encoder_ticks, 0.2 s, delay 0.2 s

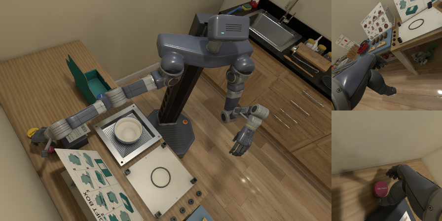R joints 73 73 -43 31 9 -77 59, 316 -825 838, 0 0 -100, -34 -94 0, 78, tips 15 0 125, 21 93 126, 4 93 125, -13 94 122, -27 93 108. L joints 18 30 -14 122 36 -107 -15, 443 139 907, 11 -8 -99, -80 58 -14, 78, tips 15 0 125, 21 -93 125, 4 -93 125, -13 -93 122, -27 -94 107. Torso joints 478. Base. Camera 750 -509 1814, -51 27 -82, 18 96 21
2882,2880,1562,2403,2156,1175,2725,78,15,0,125,21,93,126,4,93,125,-13,94,122,-27,93,108,2258,2384,1885,3433,2455,826,1875,78,15,0,125,21,-93,125,4,-93,125,-13,-93,122,-27,-94,107,478,0,0,2048

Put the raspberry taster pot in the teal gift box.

2886,2859,1560,2415,2149,1183,2734,70,15,4,125,21,89,126,4,88,125,-13,89,122,-28,88,110,2258,2384,1885,3433,2455,826,1875,78,15,0,125,21,-93,125,4,-93,125,-13,-94,122,-27,-95,107,478,0,0,2048
